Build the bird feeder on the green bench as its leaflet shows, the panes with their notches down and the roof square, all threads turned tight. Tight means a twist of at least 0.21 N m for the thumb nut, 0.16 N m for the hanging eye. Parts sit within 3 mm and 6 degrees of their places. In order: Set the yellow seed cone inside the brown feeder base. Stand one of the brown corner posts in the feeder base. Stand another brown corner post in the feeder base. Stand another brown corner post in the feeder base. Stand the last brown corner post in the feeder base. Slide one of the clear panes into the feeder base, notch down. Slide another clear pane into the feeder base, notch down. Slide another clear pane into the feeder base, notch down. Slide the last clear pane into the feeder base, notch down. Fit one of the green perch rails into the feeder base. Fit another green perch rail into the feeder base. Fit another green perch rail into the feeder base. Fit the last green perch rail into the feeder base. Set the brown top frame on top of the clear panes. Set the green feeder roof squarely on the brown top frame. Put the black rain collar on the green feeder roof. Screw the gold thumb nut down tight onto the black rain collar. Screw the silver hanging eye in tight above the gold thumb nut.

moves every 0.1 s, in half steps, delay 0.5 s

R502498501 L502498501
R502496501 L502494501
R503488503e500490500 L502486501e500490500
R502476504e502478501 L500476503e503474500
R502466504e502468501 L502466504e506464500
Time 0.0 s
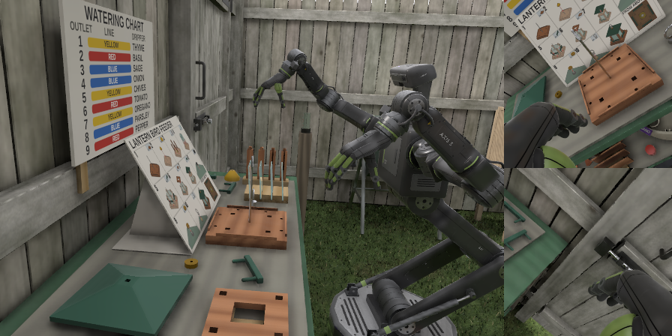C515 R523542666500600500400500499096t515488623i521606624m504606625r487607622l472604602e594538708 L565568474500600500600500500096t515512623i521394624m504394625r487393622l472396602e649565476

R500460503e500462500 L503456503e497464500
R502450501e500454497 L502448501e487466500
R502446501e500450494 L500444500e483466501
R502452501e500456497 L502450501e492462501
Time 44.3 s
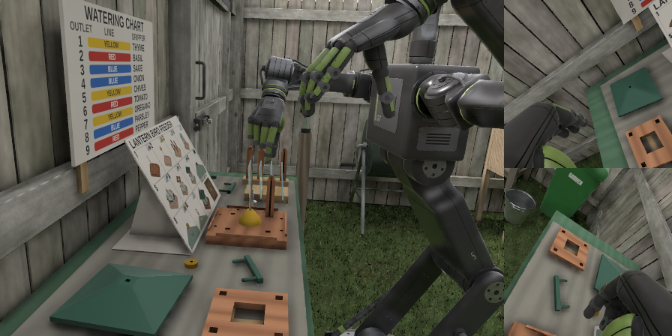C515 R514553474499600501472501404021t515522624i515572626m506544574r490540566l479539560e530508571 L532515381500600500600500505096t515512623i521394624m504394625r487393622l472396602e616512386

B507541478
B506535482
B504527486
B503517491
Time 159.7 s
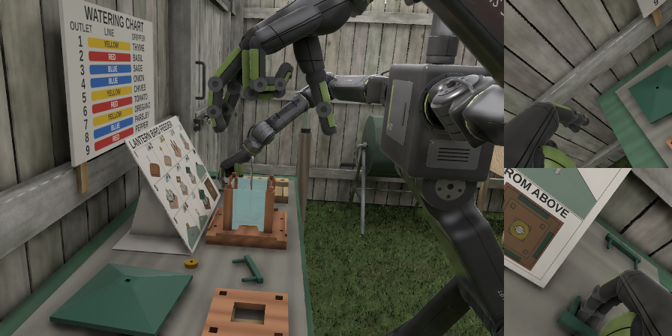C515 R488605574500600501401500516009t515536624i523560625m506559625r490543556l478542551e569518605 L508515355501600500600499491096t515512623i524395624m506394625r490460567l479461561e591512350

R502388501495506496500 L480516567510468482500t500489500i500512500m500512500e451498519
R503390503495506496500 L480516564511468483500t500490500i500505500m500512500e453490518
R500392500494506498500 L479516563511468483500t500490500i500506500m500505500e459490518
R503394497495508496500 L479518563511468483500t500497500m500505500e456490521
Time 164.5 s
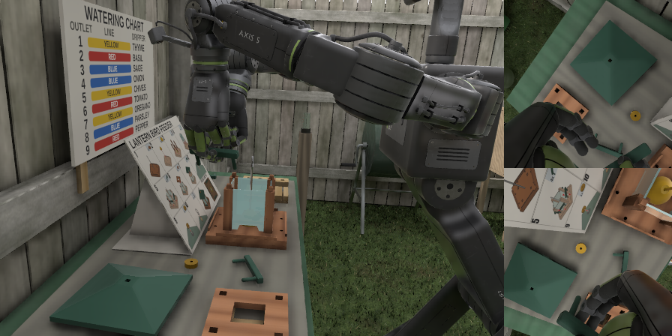C515 R481542439469542415515591540009t515536624i523560625m506559625r490543556l478542551e533498534 L485536429522576561526435571030t515475624i524430625m507431625r490460566l479461560e543504376

L508512515498500499500
hold
hold
L503498500t500495500i500505500m500505500
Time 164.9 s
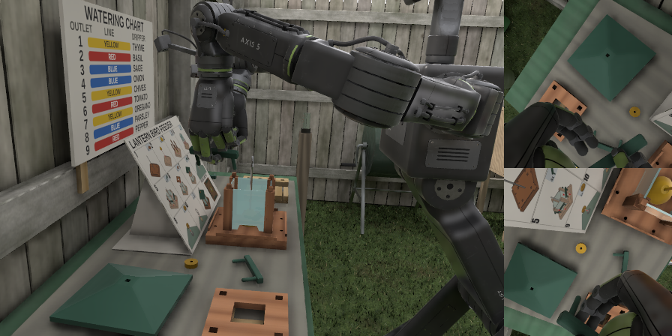C515 R481542439469542415515591540009t515536624i523560625m506559625r490543556l478542551e533498534 L487540433524577560527436572030t515475624i524430625m507431625r490460566l479461560e542505377

hold
Lt500495500i500505500m500505500
Lt500496500i500505500m500505500
Lt500496500i500505500m500505500
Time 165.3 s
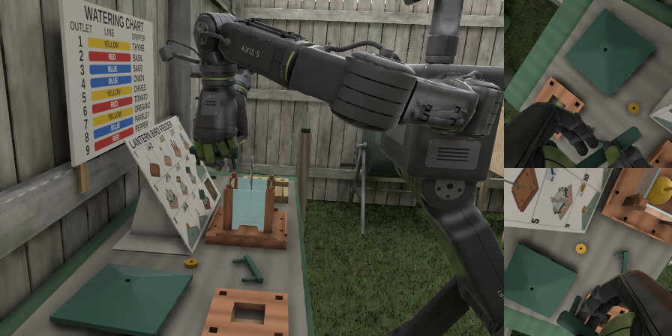C515 R481542439469542415515591540009t515536624i523560625m506559625r490543556l478542551e533498534 L488543435524577559526436572030t515475624i524430625m507431625r490460566l479461560e542506377

Lt500496500i500505500m500505500
Lt500496500i500505500m500505500
Lt500499500i500501500m500501500
Lt500493498i499503499m499502499r500500499l500500499
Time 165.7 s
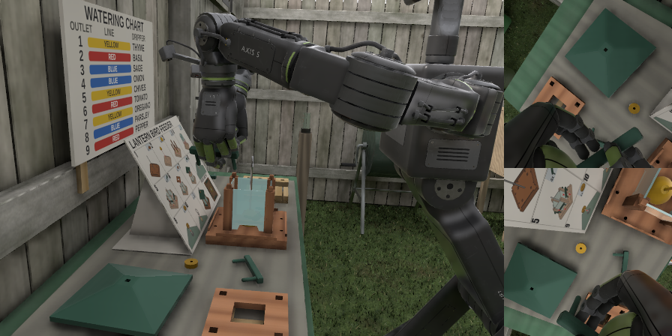C515 R481542439469542415515591540009t515536624i523560625m506559625r490543556l478542551e533498534 L488543435524577559526436572018t515470624i524437625m507437625r490460566l479461560e542506377

Lt501487496i498505498m499505497r500500497l500500497
Lt501485495i498507497m499507496l501500497
Lr500500497
Lt501485495i499508497m500507497r500500497l501499498
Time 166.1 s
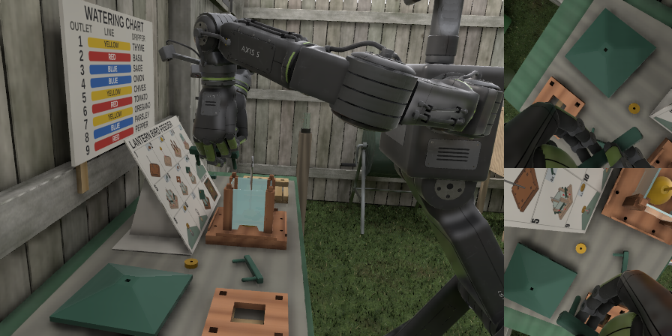C515 R481542439469542415515591540009t515536624i523559625m506559625r490543556l478542551e533498534 L488543435524577559526436572013t515468625i524441626m507441626r490460566l479461560e542506377

Li499508498r500500497l500500498
Lr500500497l500500498
Lr500500497l500500498
hold
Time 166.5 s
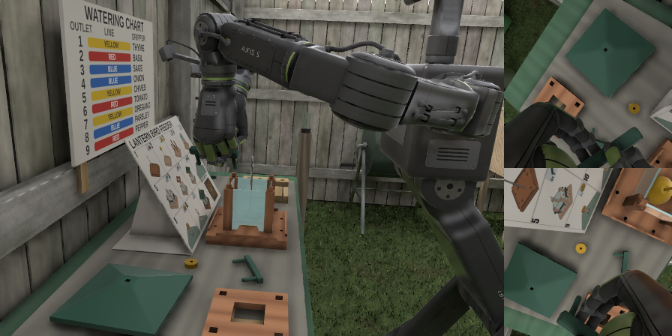C515 R481542439469542415515591540009t515535624i523559625m506559625r490543556l478542551e533498534 L488543435524577559526436572010t515466624i523441625m506441625r490460563l479461557e542506377

Lr500499498l500499498
hold
hold
Rt501510497i500496499m500495498 Lr499499499l500499499
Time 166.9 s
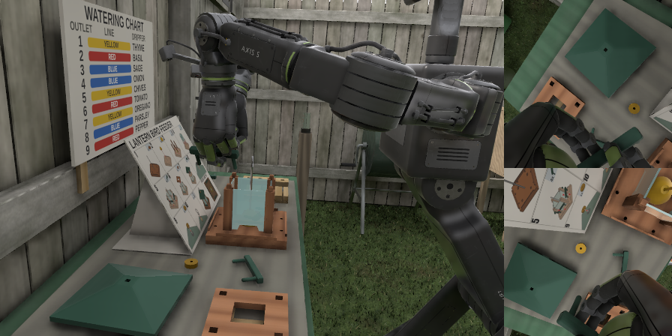C515 R481542439469542415515591540009t515535624i523559625m506559625r490543556l478542551e533498534 L488543435524577559526436572010t515466624i523441626m506441625r491460559l479460554e542506377

Rt501500500i500499500m500499500
Rt500498500i500502500m500502500
Rt500496500i500504500m500504500 Lr500499499
Rt500493500i500508500m500507500r500499502l500499501
Ri500507500m500506500r501497503l501497503
Ri500503500r500498506l501498505
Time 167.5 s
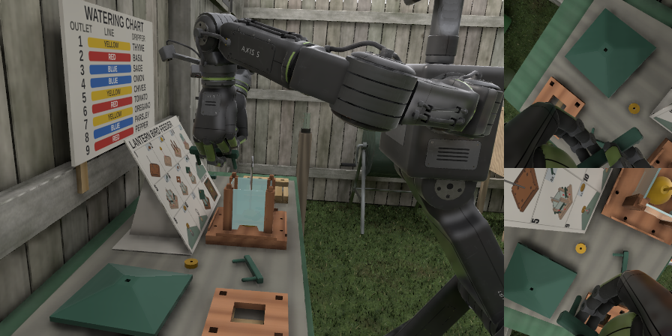C515 R481542439469542415515591540010t515535624i524560625m506559625r490543556l478542551e533498534 L488543435524577559526436572010t515466624i523441626m506441625r490459557l478459552e542506377

Rr500499504l501499503
Rr500500503l500500502
Rr500500502l500500502
Rr500500502
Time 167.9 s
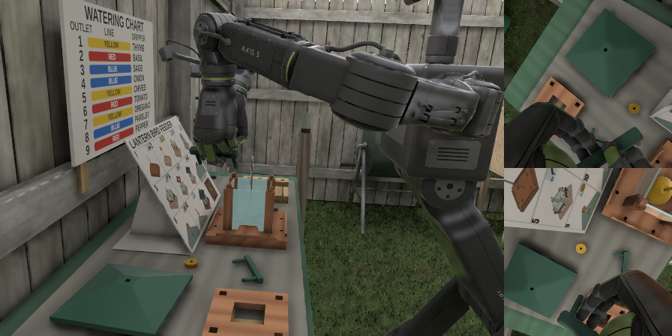C515 R481542439469542415515591540022t515529624i524566625m506565625r490542557l478541552e533498534 L488543435524577559526436572010t515466624i523441626m506441625r490458556l478459551e542506377

Rr500500502l501500502
R507492511r500500502e503484503
R512484529r500500502l500500502e508464522
R516478540r500500502e510460535
R517480543l500500501e510466535
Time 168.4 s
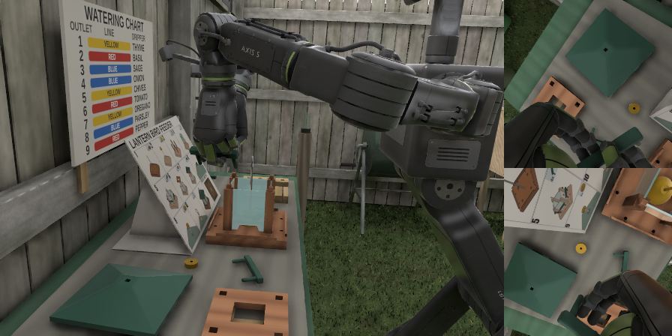C515 R481542439469542415515591540026t515526625i524567625m506567625r490540563l478539557e533498534 L488543435524577559526436572010t515466624i523441626m506441625r490458556l478459551e542506377

R513484532
R508490515
L502498501
Lt501487496m499508497r500499499
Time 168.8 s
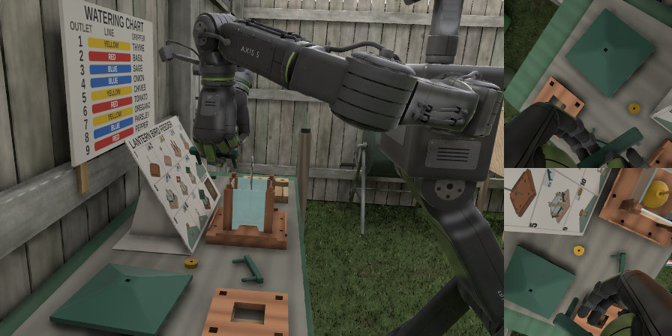C515 R483540444469542415515591540026t515526625i524567625m506567625r490540565l478539559e535492539 L488543435524577559526436572010t515466624i523441626m506441625r490458556l478459551e542506377

hold
R507498519503496503500 L504496508500506503500
R514500548508488506500 L506496521502516504500
R520498576514480509500 L506496534500526506500
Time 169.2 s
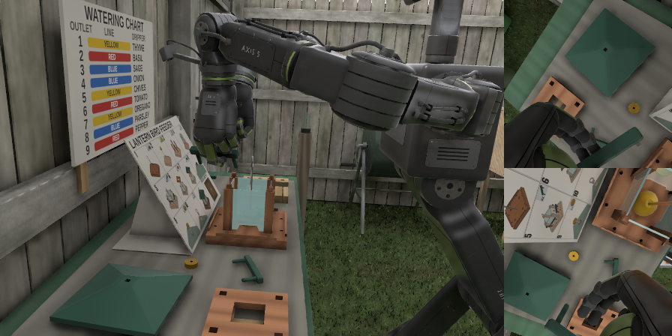C515 R484538448469542415515591540026t515526625i524567625m506567625r490540566l479539560e536489542 L488543435524577559526436572010t515466624i523441626m506441625r490458556l478459551e542506377

R525500594517474511500e516488568 L505498541502532507500
R526500600518472513500e522486570 L507498542504536508500
R529500602520472514500e526490574 L508498540504536508500
R530500598521472512500e529496574 L508496540501536508500
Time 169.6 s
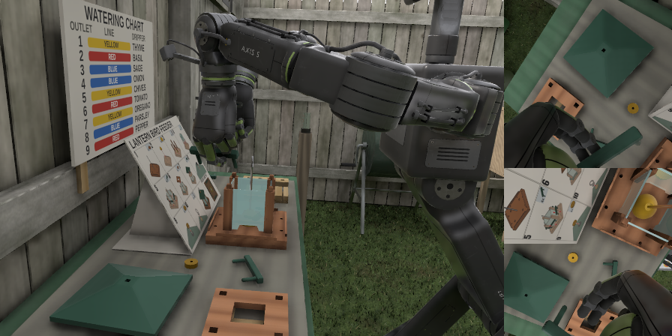C515 R485538450471544415512590542026t515526625i524567625m506567625r490540566l479539560e536489543 L488543436525577559529436571010t515466624i523441626m506441626r490457556l478459551e542506377

R529500600521472512500e532498571 L508496540502536510500
R527502601519472511500e537498571 L507496542504536508500
R529500602518470513500e542498569 L508498543502536507500
R530502601518470513500 L508498543502536510500
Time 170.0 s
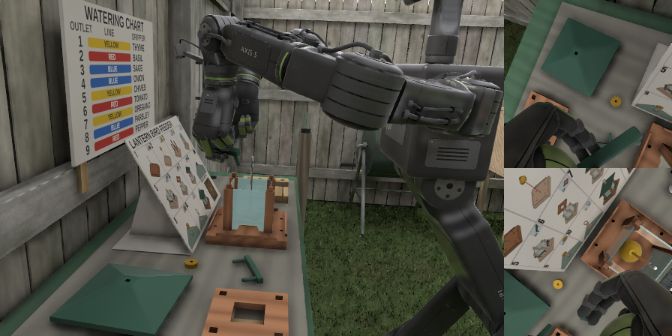C515 R491539473484553417494583555026t515526625i524567625m506567625r490540566l479539560e542485563 L490543445537577552551437558010t515466624i523441626m506441626r490457556l478459551e539507381

R529500600521472512500 L508496543502538510500
R529502600521472512500 L508496540504536508500
R530500598520472514500 L508498540504536508500
R528500597518472513500e557512556 L508498540502536507500
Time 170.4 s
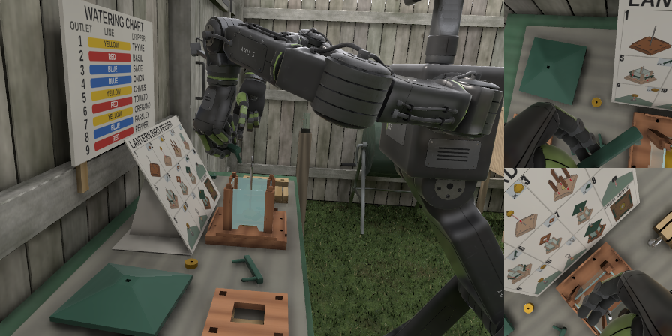C515 R497540492495563422476575562026t515526625i524567625m506567625r490540566l479539560e548485575 L491543452544579543567439543010t515466624i523441626m506441626r490457556l478459551e537507384

R528500597519472511500e561512551 L509498542502536507500e484496526
R530502598521472512500e564518551 L509498542504536508500e487496525
R531502597521472512500e565528550 L508496540502536510500
R530500598521472512500e569528545 L508496540502536510500
